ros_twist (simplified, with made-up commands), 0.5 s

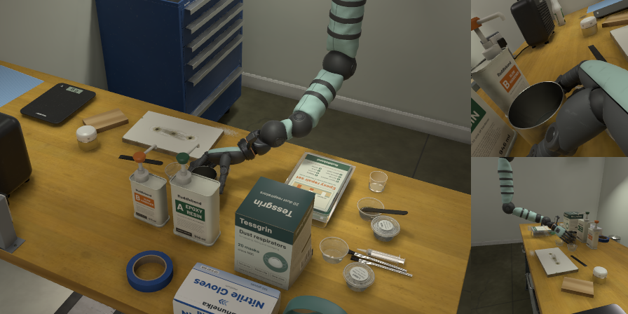R 447 -214 62, 84 -7 -53, -9 -100 0, 92, tips 15 -7 125, 25 97 127, 5 102 126, -16 102 122, -39 99 105. Base. Camera 1506 383 1093, -71 -34 -61, -44 90 1

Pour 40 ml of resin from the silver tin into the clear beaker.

twist: {linear: {x: 0.012, y: -0.002, z: -0.014}, angular: {x: 0.00, y: 0.00, z: 0.00}}
gripper: {position: 0.093}
thumb: {thumb_x: 0.000, thumb_y: 0.000, thumb_z: 0.000}
index: {index_x: 0.000, index_y: 0.000, index_z: 0.000}
middle: {middle_x: 0.000, middle_y: 0.000, middle_z: 0.000}
ring: {ring_x: 0.000, ring_y: 0.000, ring_z: 0.000}
little: {little_x: 0.000, little_y: 0.002, little_z: 0.000}
cmd_vel: {linear: {x: 0.000, y: 0.000}, angular: {z: 0.000}}
